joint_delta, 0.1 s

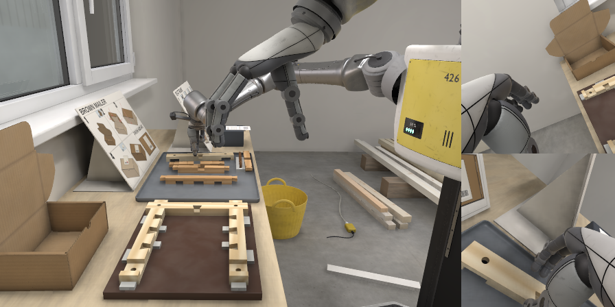R joints 54 77 -74 87 58 -88 127, 600 -649 44, 0 0 -100, -15 -99 1, 40, tips 14 23 134, 26 79 135, 7 79 136, -11 43 71. L joints 93 72 -66 106 -101 80 -123, 603 202 331, 0 0 -100, -100 0 0, 104, tips 9 10 133, 25 -112 135, 6 -113 135, -11 -113 131. Torso joints 614. Base. Camera 743 645 448, -21 -93 -31, -98 22 1

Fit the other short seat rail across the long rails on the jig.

R488497497501486519495500t500500500i500500500m500500500r499500500 B500500500
